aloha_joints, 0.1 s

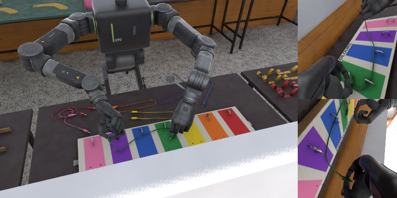R joints 96 42 -98 93 24 -37 3, 705 -182 108, 79 -37 -49, 42 91 0, 0, tips 17 34 107, 19 55 108, 7 44 66, -10 41 60, -21 41 54. L joints 86 22 -71 58 85 -60 -5, 675 75 52, -11 -14 -98, -78 62 0, 0, tips 18 -39 106, 20 -51 107, 6 -44 68, -10 -41 60, -21 -40 55. Torso joints 192. Base. Camera 1253 -177 748, -74 19 -65, 26 96 -1
[1.495, 0.381, -1.230, 1.008, 1.486, -1.039, -0.089, 0.00, 0.018, -0.039, 0.106, 0.020, -0.051, 0.107, 0.006, -0.044, 0.068, -0.010, -0.041, 0.060, -0.021, -0.040, 0.055, 1.682, 0.734, -1.715, 1.626, 0.415, -0.640, 0.054, 0.00, 0.017, 0.034, 0.107, 0.019, 0.055, 0.108, 0.007, 0.044, 0.066, -0.010, 0.041, 0.060, -0.021, 0.041, 0.054, 0.192, 0.000, 0.000, 0.000]

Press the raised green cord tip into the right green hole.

[1.492, 0.386, -1.230, 1.016, 1.481, -1.031, -0.065, 0.00, 0.018, -0.041, 0.105, 0.020, -0.049, 0.107, 0.006, -0.044, 0.067, -0.010, -0.041, 0.060, -0.022, -0.040, 0.055, 1.682, 0.734, -1.715, 1.626, 0.415, -0.639, 0.054, 0.00, 0.018, 0.036, 0.105, 0.019, 0.051, 0.106, 0.006, 0.044, 0.067, -0.010, 0.041, 0.059, -0.021, 0.041, 0.054, 0.192, 0.000, 0.000, 0.000]
